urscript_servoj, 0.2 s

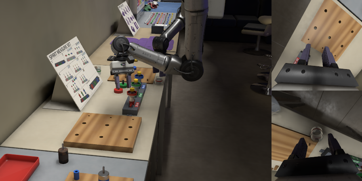R joints 1 57 -62 119 26 -68 28, 200 -276 65, 0 0 -100, -58 81 0, 63. L joints -7 -11 4 119 -39 -115 -87, 309 276 178, -17 40 -90, 92 39 0, 37. Torso joints 605. Base. Camera 57 1659 701, 13 -92 -36, -99 -15 2
servoj([0.0169, 0.9883, -1.0893, 2.0831, 0.4460, -1.1936, 0.4944]) # right
rq_move(83) # right
servoj([-0.1194, -0.1990, 0.0649, 2.0842, -0.6834, -2.0086, -1.5248]) # left
rq_move(154) # left
set_torso([0.605])
set_base([0.000, 0.000, 0.0000])

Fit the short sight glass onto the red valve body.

servoj([0.0110, 0.9554, -1.0978, 2.0122, 0.4304, -1.1533, 0.4782]) # right
set_base([0.000, 0.000, -0.0001])
